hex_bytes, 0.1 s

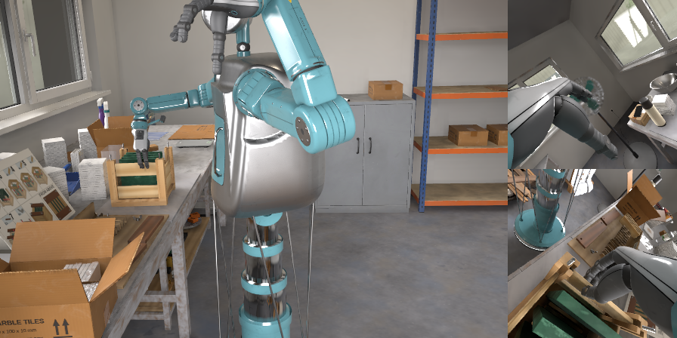R -440 497 1856, -1 97 24, -1 24 -97, 5, tips 15 35 124, 24 55 126, 6 55 125. L -91 35 831, -33 86 -40, 43 51 75, 96, tips 15 12 123, 21 -106 124, 4 -106 125. Base. Camera 666, -1 27 96, 100 3 0

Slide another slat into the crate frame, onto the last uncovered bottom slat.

80481C875800800800FFF800800800800800800800800800800800800800800800000800800800800800800800800800800800800
